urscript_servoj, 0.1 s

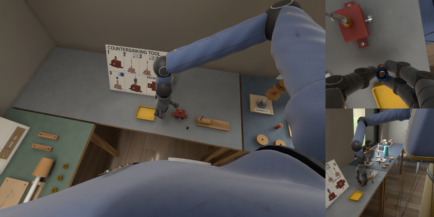R joints 77 24 -114 114 -67 -23 33, 532 -43 71, 0 0 -100, -81 58 0, 10, tips 0 -16 177, 15 17 178, -15 15 178. Torso joints 919. Camera 121 -10 915, 46 -3 -89, -7 -100 0
servoj([1.3430, 0.4252, -1.9965, 1.9980, -1.1715, -0.4083, 0.5839])
rq_move(239)
set_thumb([0.000, -0.016, 0.177])
set_index([0.015, 0.017, 0.178])
set_middle([-0.015, 0.015, 0.178])
set_torso([0.919])

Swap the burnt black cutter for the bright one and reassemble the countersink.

servoj([1.4056, 0.4346, -1.9839, 2.0608, -1.2129, -0.3623, 0.4935])
rq_move(255)
set_thumb([0.000, -0.009, 0.174])
set_index([0.015, 0.010, 0.175])
set_middle([-0.015, 0.010, 0.176])
set_torso([0.920])
